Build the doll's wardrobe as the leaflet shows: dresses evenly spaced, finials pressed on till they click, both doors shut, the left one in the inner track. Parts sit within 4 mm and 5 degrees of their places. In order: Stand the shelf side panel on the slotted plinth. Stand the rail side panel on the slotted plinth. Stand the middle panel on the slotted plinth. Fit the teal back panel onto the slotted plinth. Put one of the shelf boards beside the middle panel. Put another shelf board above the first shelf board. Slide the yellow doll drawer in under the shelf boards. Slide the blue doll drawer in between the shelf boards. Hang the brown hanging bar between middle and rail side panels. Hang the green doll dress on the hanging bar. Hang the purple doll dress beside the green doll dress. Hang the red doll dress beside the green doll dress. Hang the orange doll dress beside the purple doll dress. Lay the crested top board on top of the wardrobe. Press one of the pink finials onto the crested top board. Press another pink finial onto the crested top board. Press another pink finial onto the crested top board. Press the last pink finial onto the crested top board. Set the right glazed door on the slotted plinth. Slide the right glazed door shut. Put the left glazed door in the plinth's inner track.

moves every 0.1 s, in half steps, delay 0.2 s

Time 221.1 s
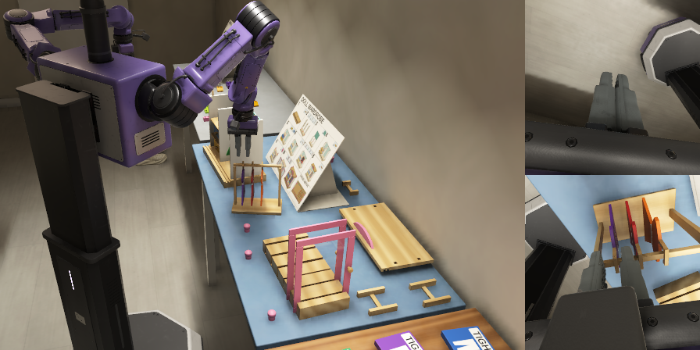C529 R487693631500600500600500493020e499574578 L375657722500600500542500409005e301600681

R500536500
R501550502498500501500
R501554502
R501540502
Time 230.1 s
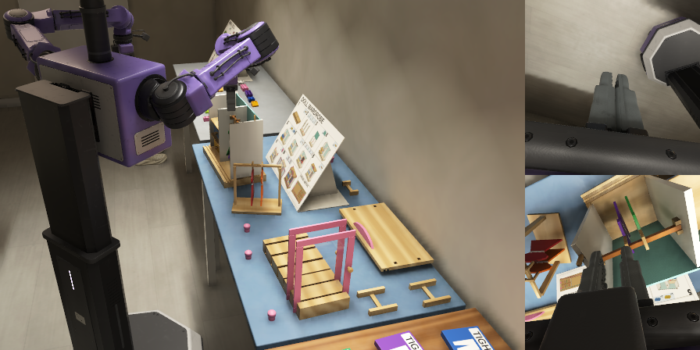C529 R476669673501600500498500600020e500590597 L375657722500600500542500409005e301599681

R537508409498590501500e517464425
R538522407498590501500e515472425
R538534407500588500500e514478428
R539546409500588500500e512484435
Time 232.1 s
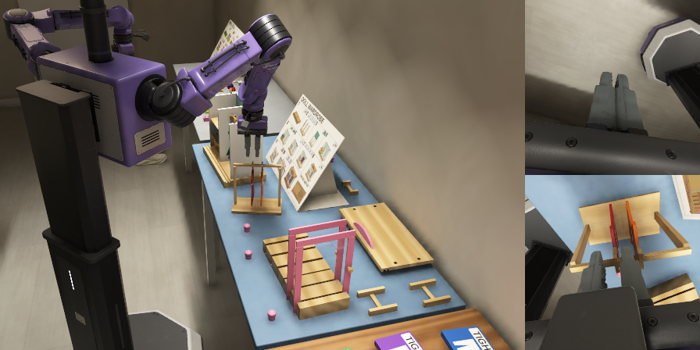C529 R495693630500600500600500494020e507580570 L375657722500600500542500409005e301599681

R503558501
R501544502e508524523
Re506516511
hold
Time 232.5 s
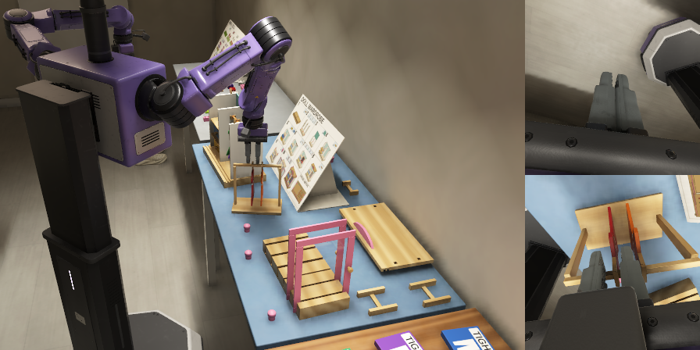C529 R495701630500600498600500494020e507583575 L375657722500600500542500409005e301599681

hold
hold
R500500500500500500480
hold
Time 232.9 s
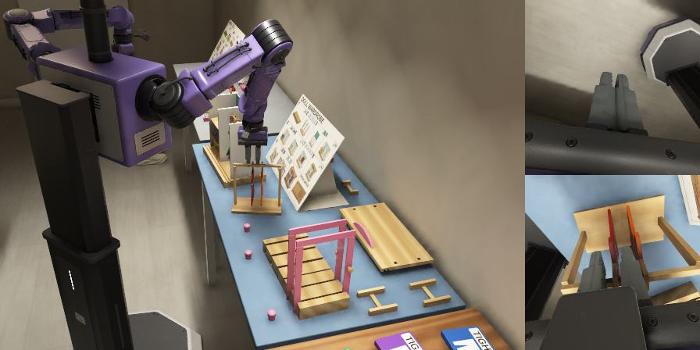C529 R495702630500600499600500494020e508585576 L375657722500600500542500409005e301599681

hold
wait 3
R500490500
R501482502
R500482513
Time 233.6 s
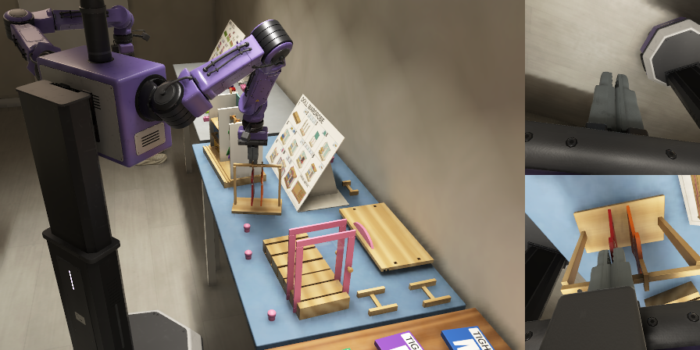C529 R495703630500600499600500494004e508585576 L375657722500600500542500409005e301599681

R501488527
R502492544
R503492554
R503484565501498502500
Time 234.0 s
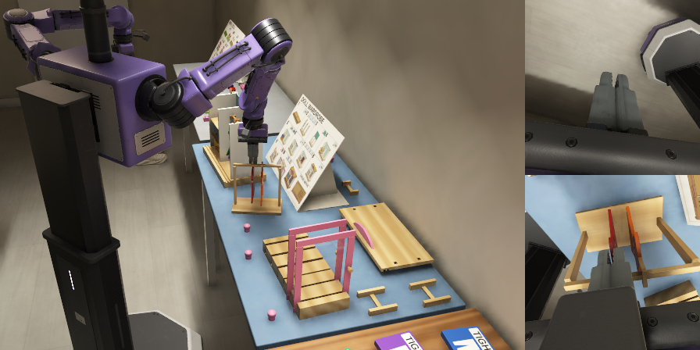C529 R495700632500600499600500494004e507584576 L375657722500600500542500409005e301599681

R498478568501494502500
R484472558500484500500
R462468544502470499500e490500520
R436464530502450499500e490494514
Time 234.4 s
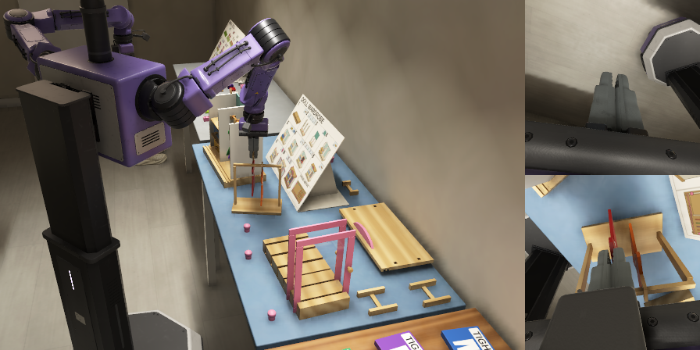C529 R496698641500600498600500494004e506585582 L375657722500600500542500409005e301599681

R413460523501434502500e489492512
R398458522501422502500e484490520
R388458525501418502500e480492530
R383462535501416502500e474496542
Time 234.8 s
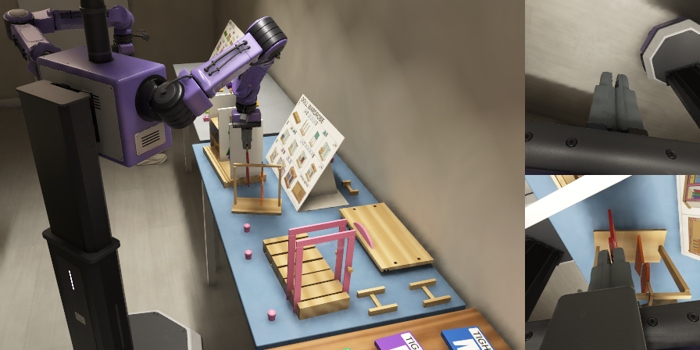C529 R488693647500600499599500516004e504585585 L375657722500600500542500409005e301599681

R381464547501414502500e469504557
R381470566501414502500e461516572
R381474585501414502500e455528585
R388482601501414502500e449540593
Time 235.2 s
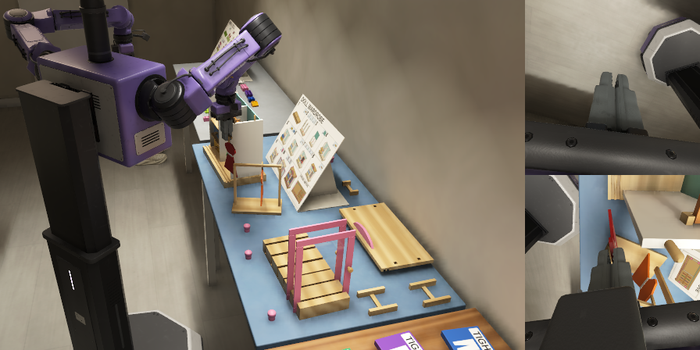C529 R470687651500600499582500557004e500583591 L375657722500600500542500409005e301599681

R399488608501414502500e445550594
R415494605501414502500e448558585
R434498598503414501500e455562572
R465504584503414501500
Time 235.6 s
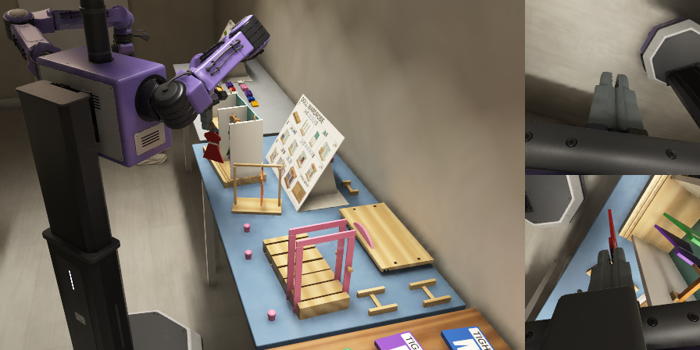C529 R452683665500600498547501588004e492588604 L375657722500600500542500409005e301599681

R498510570503416501500
R539514554503422501500
R571516542503430501500
R591516533502446499500
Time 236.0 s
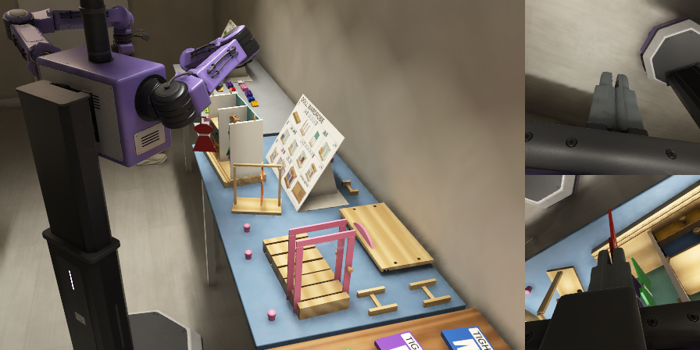C529 R444684679500600499502501600004e486598614 L375657722500600500542500409005e301599681

R596514529500464500500e531540485
R589512525500480500500
R573508522
R549506515
